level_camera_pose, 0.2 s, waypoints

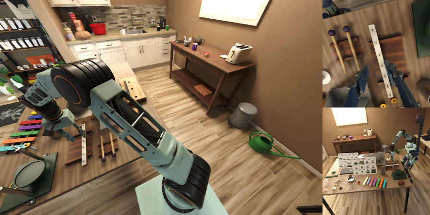R -475 550 311, 0 100 0, -89 0 -46, 46. Base. Camera 1493, 0 71 70, 100 0 0
R381638328500600500411500454046 B500500500

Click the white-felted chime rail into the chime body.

R376640332500600500412500452046
